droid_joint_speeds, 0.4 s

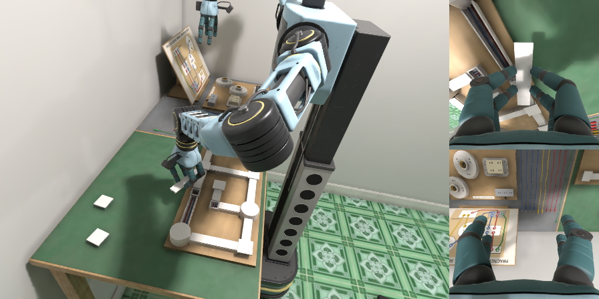R joints -18 128 26 121 -56 75 131, 390 -264 361, 0 0 -100, 0 100 0, 112, tips 19 -66 131, 19 66 131, -19 66 131, -19 -66 131. L joints 60 75 -96 125 -119 67 30, 330 276 76, 1 0 -100, 89 -46 1, 18, tips 19 16 130, 19 -18 131, -19 -18 131, -19 17 130. Torso joints 813. Base. Camera 183 839 658, 6 -79 -62, -98 -15 10

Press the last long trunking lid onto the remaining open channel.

[0.00, 0.00, 0.00, 0.00, 0.00, 0.00, 0.00, 0.00, 0.000, 0.000, 0.000, 0.000, 0.000, 0.000, 0.000, 0.000, 0.000, 0.000, 0.000, 0.000, -0.12, 0.44, 0.01, 0.01, 0.07, -0.26, 0.31, 0.97, 0.000, 0.000, 0.000, 0.000, 0.000, 0.000, 0.000, 0.000, 0.000, 0.000, 0.000, 0.000, 0.000, 0.000, 0.000, 0.000]
